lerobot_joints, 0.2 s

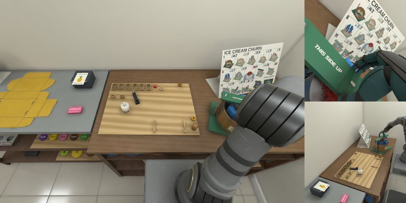R joints 20 14 -33 107 45 33 -63, 410 -318 1035, -1 -6 -100, 94 -34 1, 48, tips 13 9 105, 21 70 106, 6 70 106. Torso joints 578. Base. Head 0 52. Camera 15 158 1543, 61 0 -79, 0 -100 0
{"j1.pos": 19.5, "j2.pos": 14.5, "j3.pos": -32.5, "j4.pos": 107.2, "j5.pos": 44.8, "j6.pos": 32.8, "j7.pos": -62.8, "grip.pos": 60, "thumb_x.pos": 12.8, "thumb_y.pos": 8.5, "thumb_z.pos": 104.6, "index_x.pos": 20.5, "index_y.pos": 69.5, "index_z.pos": 105.6, "middle_x.pos": 5.7, "middle_y.pos": 69.6, "middle_z.pos": 105.8, "t1.pos": 577.7, "forward.pos": 0.0, "left.pos": 0.0, "turn_left.pos": 0.0, "pan.pos": 0.0, "tilt.pos": 52.1}

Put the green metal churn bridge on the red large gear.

{"j1.pos": 19.9, "j2.pos": 14.7, "j3.pos": -32.2, "j4.pos": 107.6, "j5.pos": 45.6, "j6.pos": 32.2, "j7.pos": -63.7, "grip.pos": 42, "thumb_x.pos": 13.9, "thumb_y.pos": 32.8, "thumb_z.pos": 100.6, "index_x.pos": 19.4, "index_y.pos": 57.0, "index_z.pos": 104.4, "middle_x.pos": 5.3, "middle_y.pos": 56.7, "middle_z.pos": 103.3, "t1.pos": 577.9, "forward.pos": 0.0, "left.pos": 0.0, "turn_left.pos": 0.0, "pan.pos": -0.2, "tilt.pos": 52.0}
